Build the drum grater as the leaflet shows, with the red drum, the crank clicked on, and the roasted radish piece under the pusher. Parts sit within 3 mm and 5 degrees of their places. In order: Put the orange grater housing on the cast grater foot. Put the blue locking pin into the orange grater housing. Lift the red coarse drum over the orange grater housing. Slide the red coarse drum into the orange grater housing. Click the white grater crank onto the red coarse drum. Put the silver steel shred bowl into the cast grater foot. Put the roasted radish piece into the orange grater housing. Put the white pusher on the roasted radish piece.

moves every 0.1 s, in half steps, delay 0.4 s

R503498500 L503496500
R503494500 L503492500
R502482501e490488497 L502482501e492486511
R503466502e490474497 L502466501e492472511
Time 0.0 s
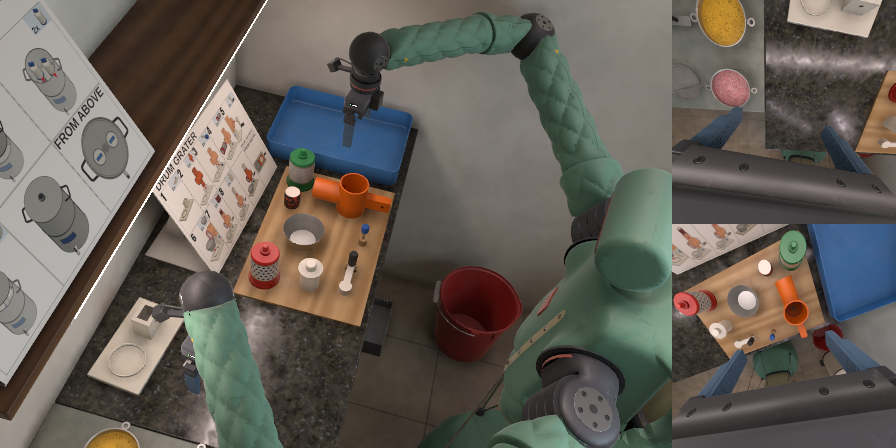C549 R539766556500600500539500592110e648731618 L473786408500600500539500592110e530750296

R504454501e490464497 L504452501e492462511
R504454501e488464499 L504452501e492464511
R503452500e487462498 L502452501e490460510
R502454501e488460499 L502452501e492458511
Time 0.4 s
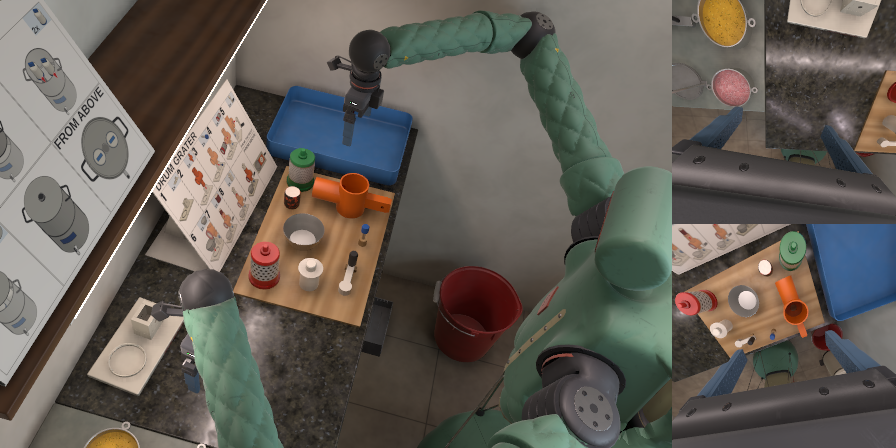C549 R539764557500600500539500592110e648730618 L472784408500600500539500592110e530749296

R502456501e490460497 L503454500e493458510
R503458500e490464497 L503458500e493462510
R503462500e488468499 L503462500e492466511
R504460501e488466499 L503460502e490464510
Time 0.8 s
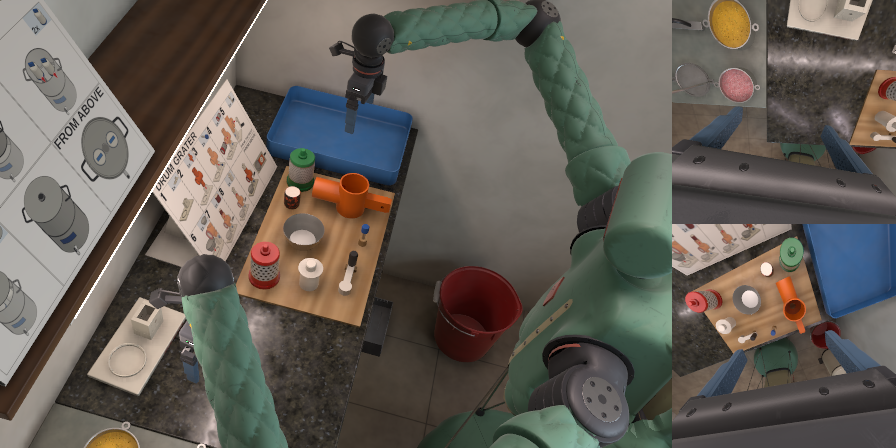C549 R539753557500600500539500592110e648719618 L472773408500600500539500592110e529738297

R504456501e488460499 L503454502e490458510
R503452500e490458497 L503452502e492456511
R503458500e490462497 L503456500e492460511
R502468501e488468499 L503466500e491466509
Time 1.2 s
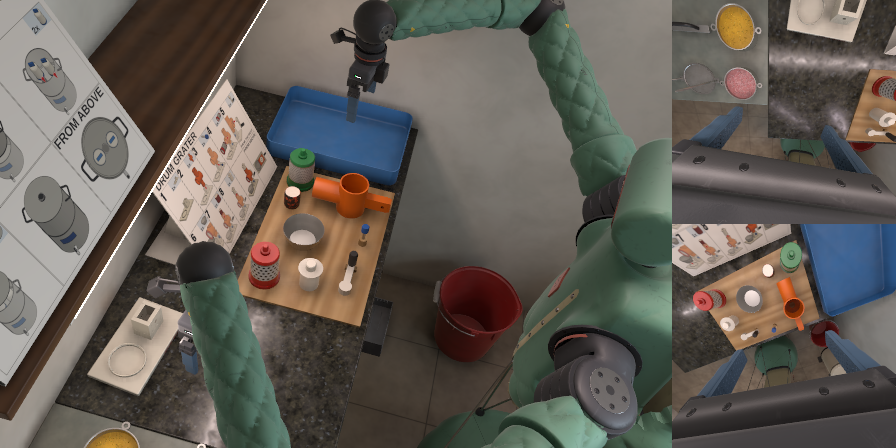C549 R539745557500600500539500592110e648711618 L472765408500600500539500592110e530730296

R503484502e490480500 L503482500e491478509
hold
hold
hold
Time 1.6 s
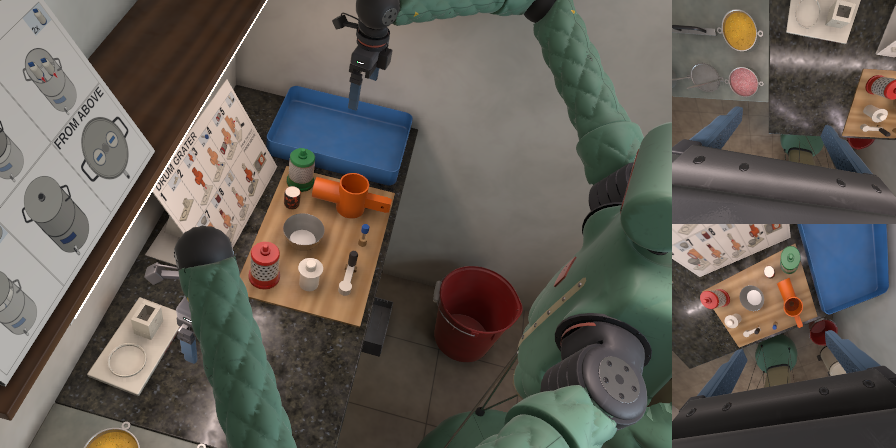C549 R539737556500600500539500592110e648702618 L473757408500600500539500592110e530721296

R503494500
hold
R499502509 L507498510
R494510523499500494500 L513504526498500499500
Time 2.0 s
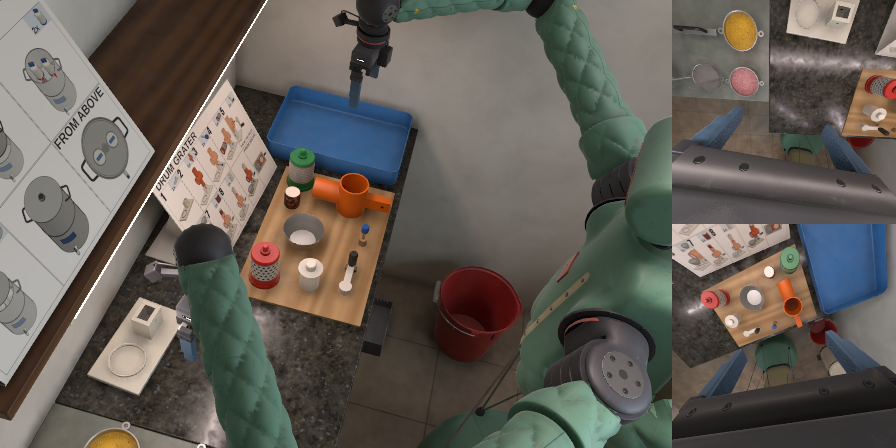C549 R539736557500600500539500592110e648701618 L472757408500600500539500592110e530720296

R486526544498502489500 L522512552498498496500
R478542563498504486500 L531520574499498494500
R477556577497504483500 L540524592499498494500e452494574
R481564582497502480500 L544526600499496492500e451492580
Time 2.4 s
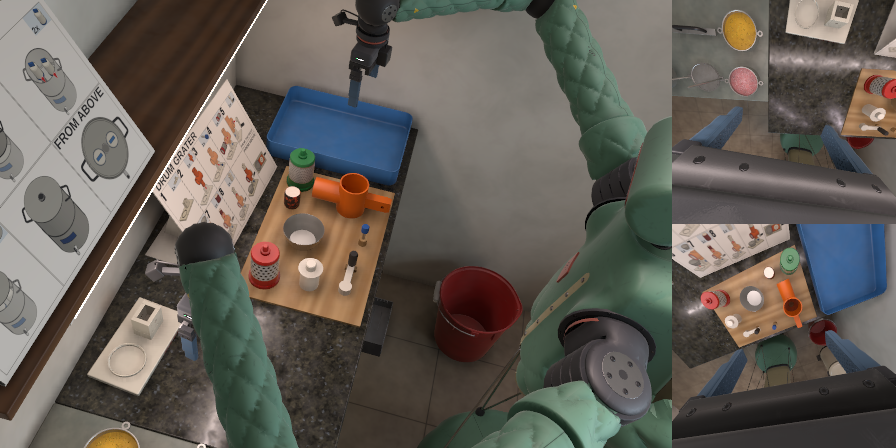C549 R539737558502600500539499592110e648702619 L474757410501600500539500592110e528720298

R488570580495502479500 L545524603499496492500e448496591
R495574573495502479500 L544524600499498492500e450504592
R502578570494502481500 L544524600497498493500e453500594
R508578565494502481500 L543522599497496493500
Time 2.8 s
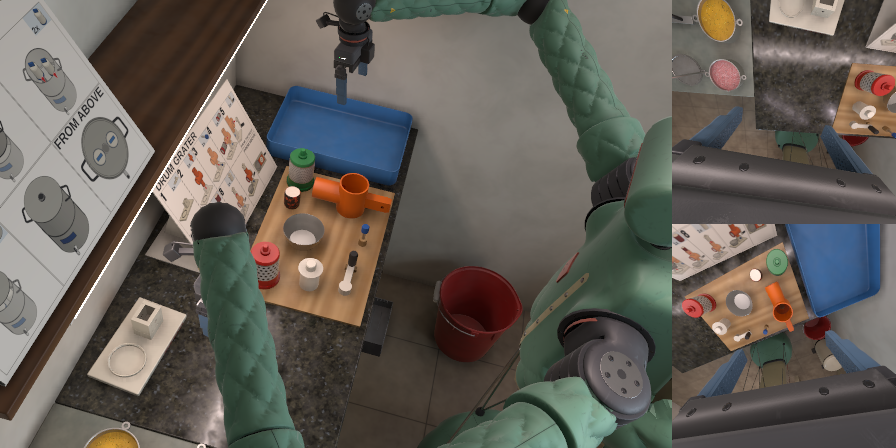C549 R534747571512599498541497591110e645706619 L479762425504600499537500593110e523719306

R517582563492502480500e474538499 L543522602499496492500
R520586561491502479500e477538498 L542522600500498493500
R526582557489502480500e478542499 L540524599500498493500
R533582553489500480500e483544500 L541524598499496492500
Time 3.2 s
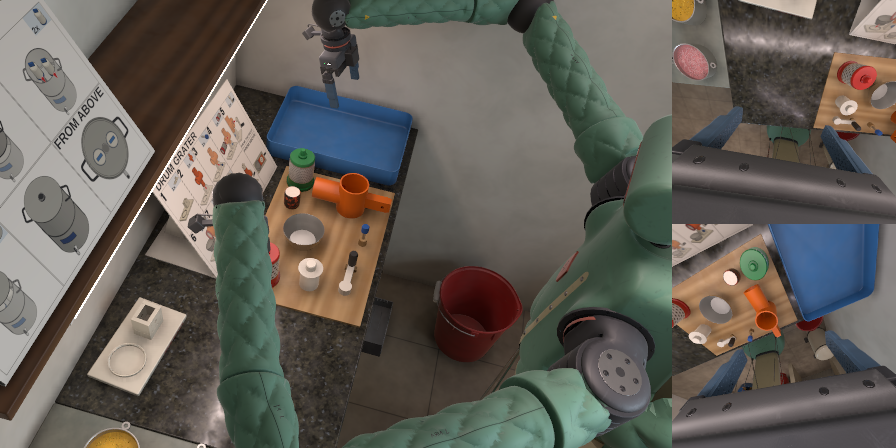C549 R532763587527596493541495591110e642712619 L488768447510599497535500594110e513718323

R542580552489500480500 L543524599499496492500
R548578554488498479500 L542522600499498494500
R550570550487498481500 L541524598499498494500e482518612
R551560546486498482500 L541524598499496492500e486520613
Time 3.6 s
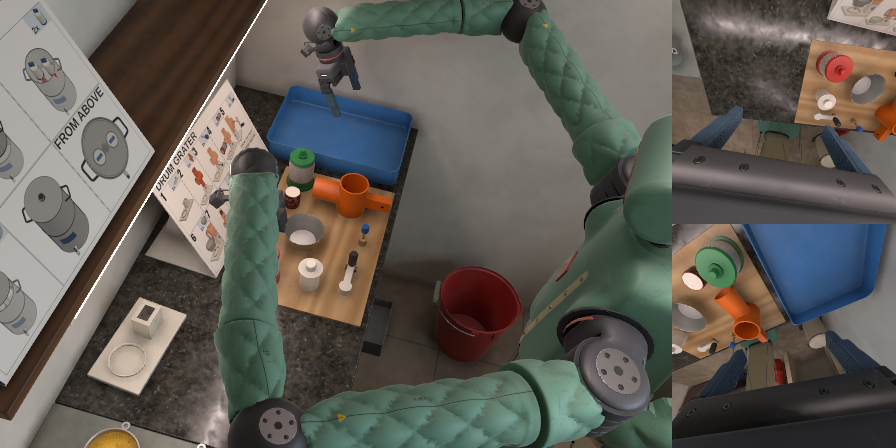C549 R537782600541590485542495591110e641720620 L496773469516599496533499594110e506718343

R542544534489498487500 L541524595499496492500e491524613
R531526522494498491500 L541526595500498493500e495526614
R517510510 L543528594499498494500e500526618
L542528593499498494500e505530611
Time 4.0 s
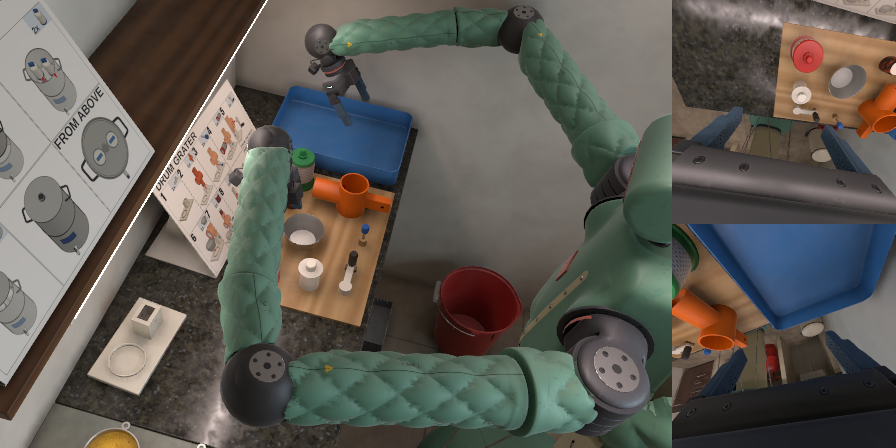C549 R546799612554581477540498591110e642728621 L504779491521597494531499595110e501721364

L544530597499496492500e509534619
R500496497500500500500 L544530597499496492500e513536612
R501496498 L545532593499498494500e518538613
L543534592499498494500e523540609
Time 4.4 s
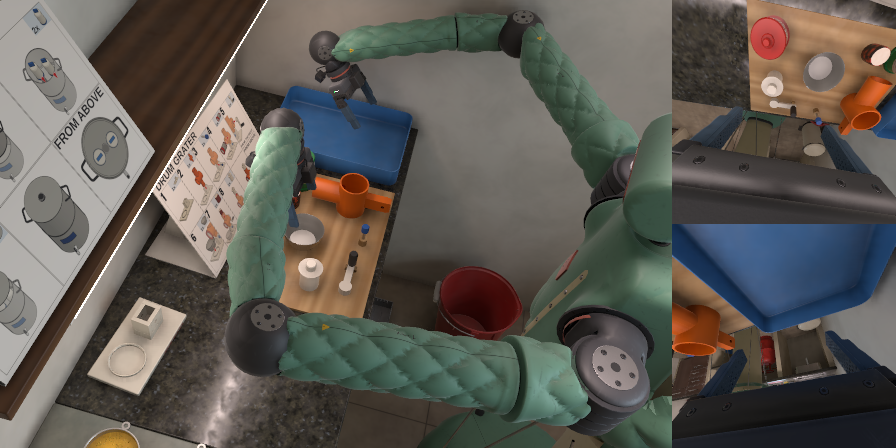C549 R552804616559577475540500592110e644732622 L512785511527596493529499596110e500724385

L544534590497496493500e529540608
Re477510494 L546538591497496493500e533546612
L546538591499498494500e537542610
L545538588499498494500e544542604
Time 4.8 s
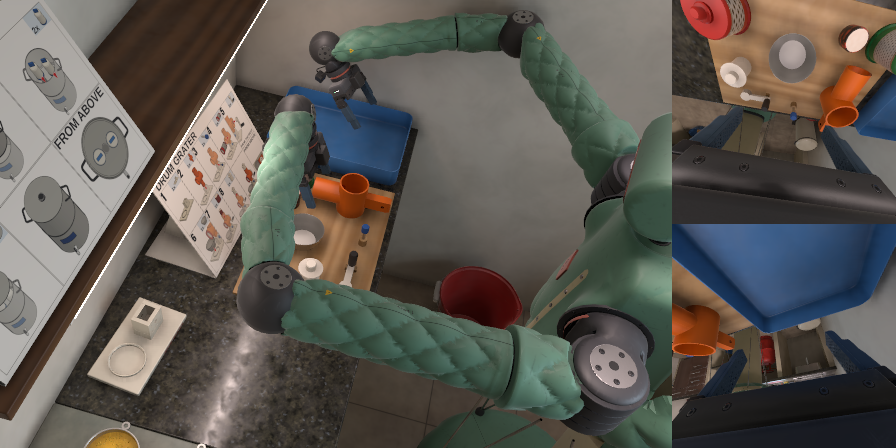C549 R552804617559577474540500592110e644732622 L522793535533594492526499596110e503731413

L545542578499498494500e544546597
L541540566499498494500e544544590
L533542543500498497500
L525536523501498498500
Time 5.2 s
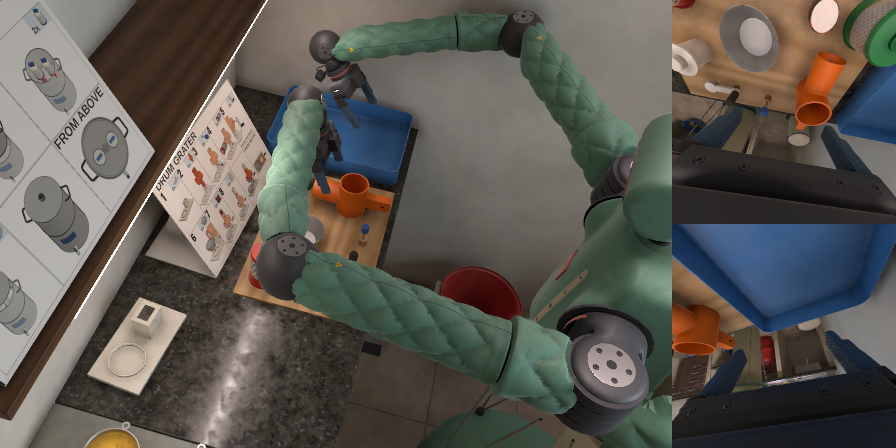C549 R552804617559577474540500592110e644732622 L530801552537592490525500597110e508736428

L519536504
L514522498
L510508497
hold
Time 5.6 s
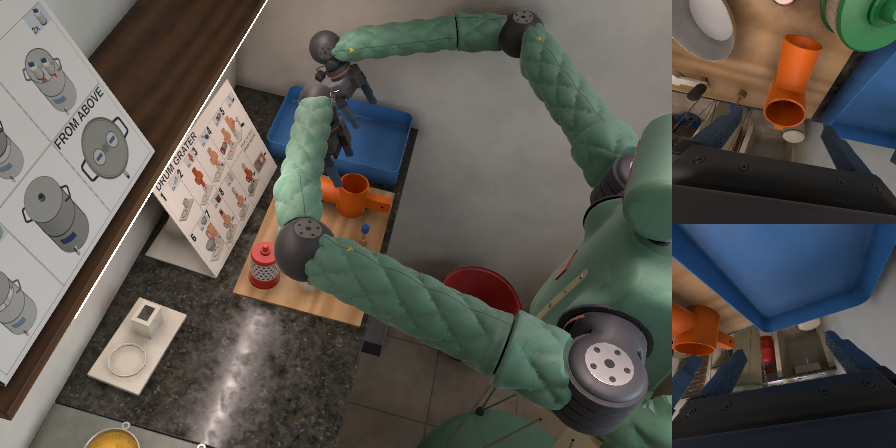C549 R552804617559577474539500592110e644732622 L538810565541591490523501597110e514743444

L501498498
hold
hold
R501496496
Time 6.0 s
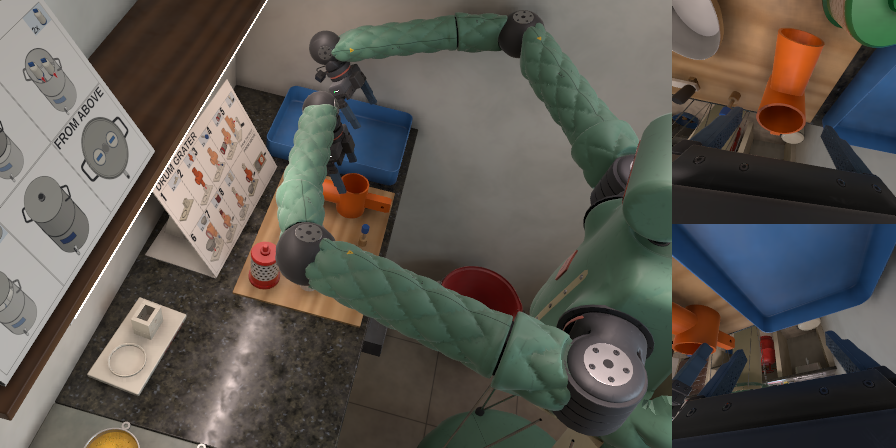C549 R552804616559577475540500592110e644732622 L540815566541591490523500597110e515747445

hold
R502492494 L502494494
R502492494 L502492494
hold
R501496496
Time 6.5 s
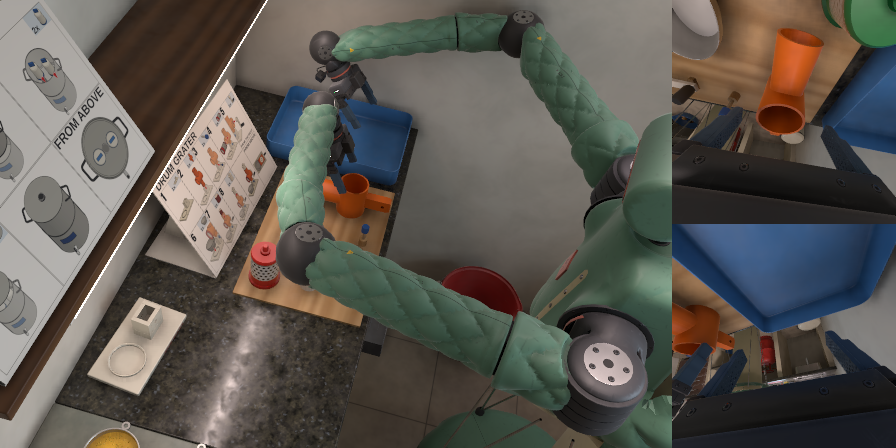C549 R552804617559577474540500592110e644732622 L540815566541591490523500597110e515747445

hold
hold
L502500497
L505504496
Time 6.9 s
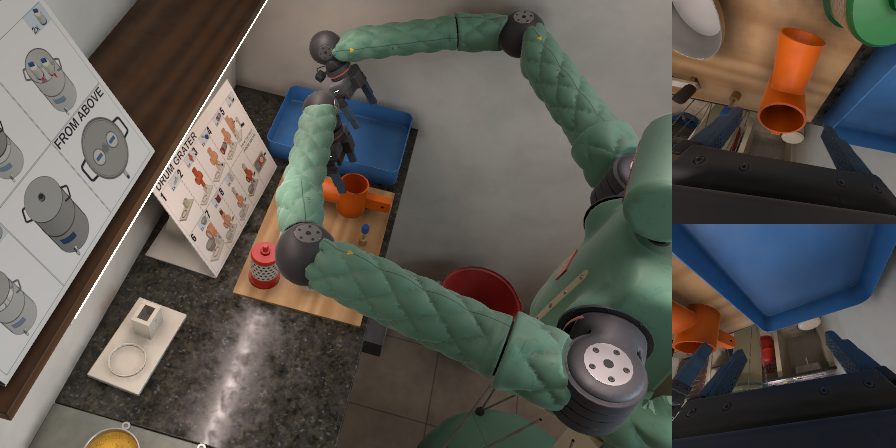C549 R552804616559577475540500592110e644732622 L540814565541591490523500597110e515746444

L509514494
L512522494
L516530492e511526513
L519536491e511526513
L519538491e511528515
